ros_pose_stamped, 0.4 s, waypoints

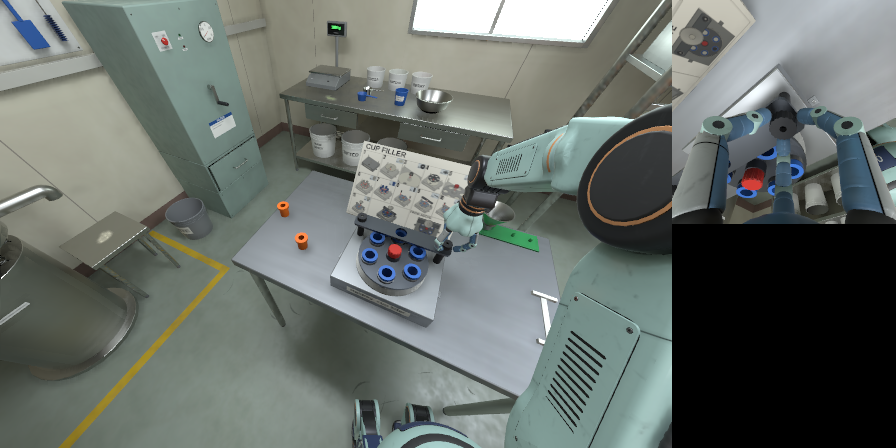R 472 -88 166, 1 0 -100, -100 -1 -1, 35, tips 0 -25 147, 22 13 146, -22 12 147. Base. Camera 51 216 706, 66 5 -75, 7 -100 0
pose: {position: {x: 0.4718, y: -0.0877, z: 0.1659}, orientation: {x: -0.710, y: 0.704, z: -0.001, w: 0.005}}
gripper: {position: 0.0345}
thumb: {thumb_x: 0.0000, thumb_y: -0.0253, thumb_z: 0.1466}
index: {index_x: 0.0220, index_y: 0.0130, index_z: 0.1463}
middle: {middle_x: -0.0220, middle_y: 0.0118, middle_z: 0.1468}
base: {forward: 0.0000, left: 0.0000, turn_left: 0.000}

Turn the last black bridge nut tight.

pose: {position: {x: 0.4716, y: -0.0873, z: 0.1662}, orientation: {x: -0.750, y: 0.661, z: -0.001, w: 0.005}}
gripper: {position: 0.0407}
thumb: {thumb_x: 0.0000, thumb_y: -0.0278, thumb_z: 0.1461}
index: {index_x: 0.0242, index_y: 0.0143, index_z: 0.1463}
middle: {middle_x: -0.0254, middle_y: 0.0142, middle_z: 0.1463}
base: {forward: 0.0007, left: -0.0003, turn_left: 0.000}
